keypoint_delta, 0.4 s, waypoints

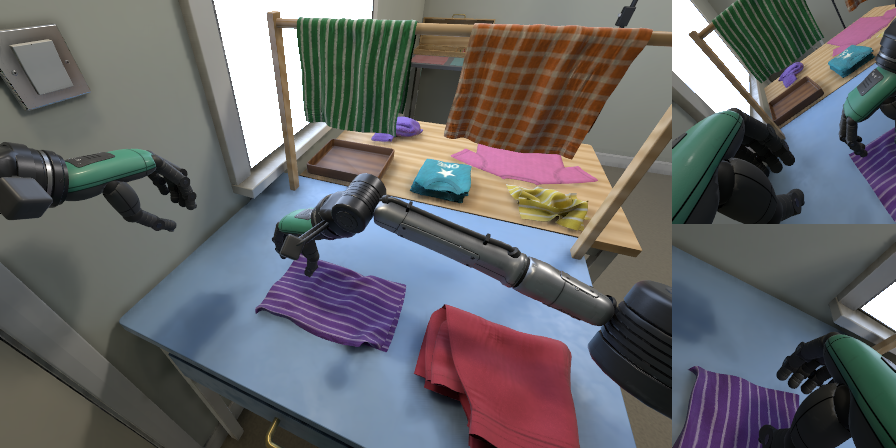R -80 412 382, -10 99 5, -74 -11 67, 47, tips 15 16 124, 21 78 125, 4 78 126, -12 78 122, -27 81 109. L -235 262 341, 24 93 26, -44 34 -83, 24, tips 15 -27 124, 21 -66 125, 4 -67 125, -12 -67 121, -27 -69 109. Base. Head 6 32. Camera 1281, -1 65 76, 100 2 0

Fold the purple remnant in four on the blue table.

R464552522526495499515508469t500501500i500499500m500499500r500499500l500499500 L500500500498502496502499504t500500500i500499500m500500500r500500500l500500500 B500500500 E500500
